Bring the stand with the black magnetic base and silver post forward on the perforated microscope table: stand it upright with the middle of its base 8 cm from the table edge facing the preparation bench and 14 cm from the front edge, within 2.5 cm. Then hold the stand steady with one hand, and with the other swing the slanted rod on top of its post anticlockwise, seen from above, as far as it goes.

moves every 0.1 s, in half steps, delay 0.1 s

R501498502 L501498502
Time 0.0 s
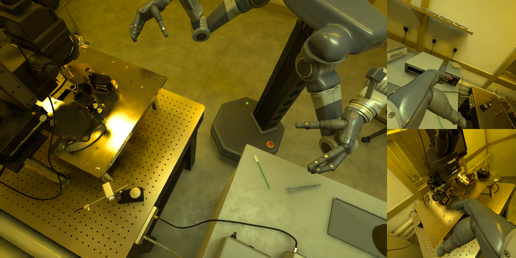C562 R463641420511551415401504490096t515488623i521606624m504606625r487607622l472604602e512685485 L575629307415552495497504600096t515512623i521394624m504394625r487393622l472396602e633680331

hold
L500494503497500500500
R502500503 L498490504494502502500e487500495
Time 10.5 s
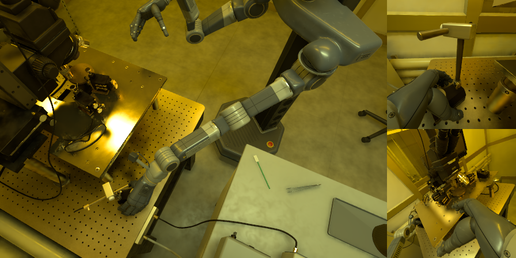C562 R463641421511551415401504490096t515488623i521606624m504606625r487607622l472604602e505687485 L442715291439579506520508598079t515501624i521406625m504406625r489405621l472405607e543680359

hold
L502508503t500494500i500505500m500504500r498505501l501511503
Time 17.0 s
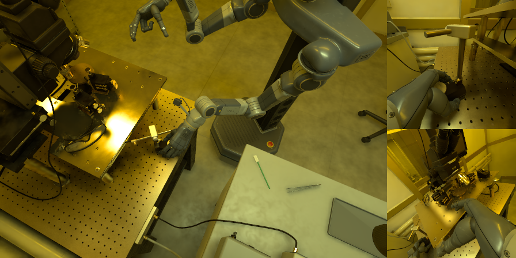C562 R463641420511551415401505489096t515488623i523606624m506606625r490540566l479539560e505687484 L475714344439579506522510597044t519472623i521412625m504416627r488418621l473421609e575718393

L500496503
Lt500468486i499529496m501520495r500504500l500502500
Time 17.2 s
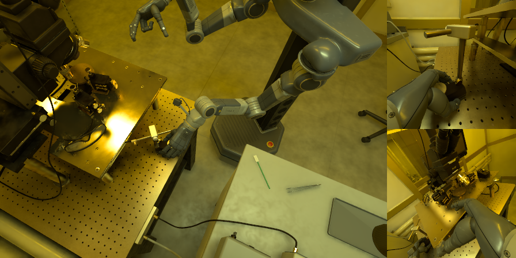C562 R463641420511551415401504490096t515488623i523606624m506606625r490540566l479539560e505687484 L475714344439579506522510597044t519473623i521413626m503416627r488418621l473422609e575717393

hold
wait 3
L500498503
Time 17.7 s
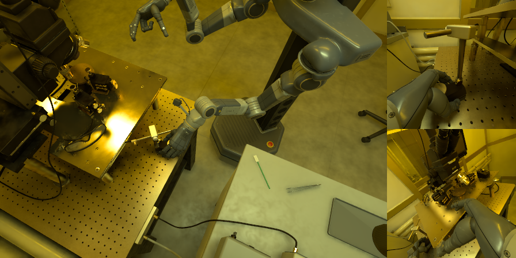C562 R463641420511551415401504490096t515488623i523606624m506606625r490540566l479539560e505687484 L475714344439579506522510597044t519474623i521413626m503417627r487419622l472423609e575717393

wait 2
L504498512503498498500
L509500520506496498500
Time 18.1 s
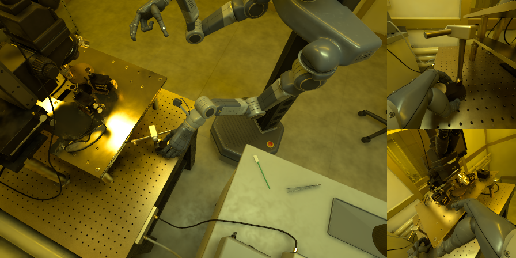C562 R463641420511551415401505490096t515488623i523606624m506606625r490540566l479539560e505687484 L475714344439579506522509597044t519473623i521413626m504416627r487419622l472422609e575717393

L515500531
L518500539t501469487i499530495m500522494r500506499l500504500
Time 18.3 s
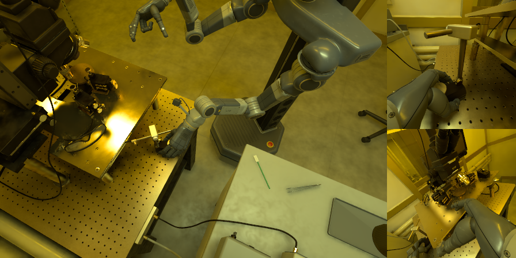C562 R463641420511552415401505490096t515488623i523606624m506606625r490540566l479539560e505687484 L475714345439579506520508598044t519472622i522412626m504414627r488417622l473420609e576718393

L519500545503500498500r500506499l500504501
L520500549503500498500
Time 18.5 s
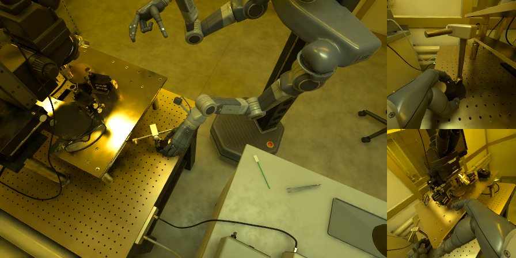C562 R463641419511552415401505490096t515488623i523606624m506606625r490540566l479539560e505687484 L476714347439579506520509598044t519470622i522410625m504413627r488415622l473419609e577718393

L522500555503498498500t500472488r500506500l500505501
L523500560503496498500r500506500l500504500
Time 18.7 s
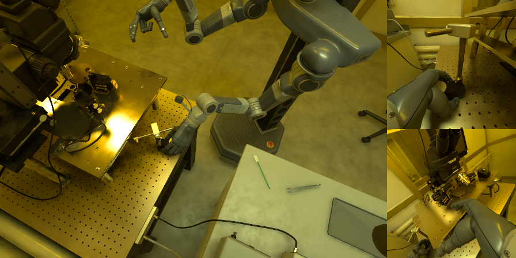C562 R463641419511552415401505490096t515488623i523606624m506606625r490540566l479539560e505687484 L477715349439579505519509598044t520468622i522408625m504411627r488413621l473417609e578719394

L523500564503486498500r500506500l499504501
L500494500500502500500r500506500l499505501
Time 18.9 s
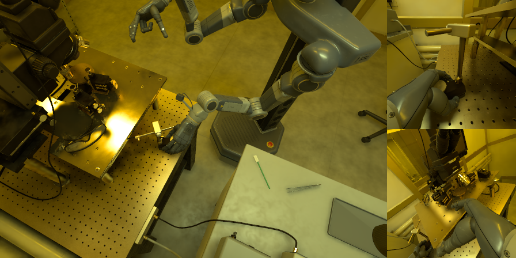C562 R463641419511552415401505490096t515488623i523606624m506606625r490540566l479539560e505687484 L479715351439579502515509598043t520467622i523407625m504409627r488411622l473413608e580719395

Lr499506500
Lt500470487i499530496m502522496r500506500
